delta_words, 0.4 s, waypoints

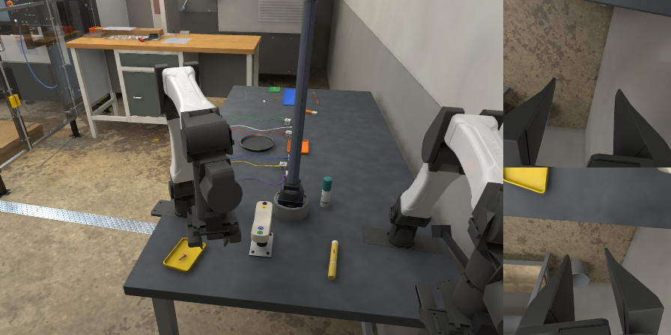R -77 505 545, 2 99 -15, 99 1 17, 43. L 327 515 375, -1 100 1, 98 1 -18, 75. Camera 643, 0 51 86, 100 0 0

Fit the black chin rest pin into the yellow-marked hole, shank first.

R right 66 up 2 away 60 tipnear 3 ccw 12 tipright 1 close 13
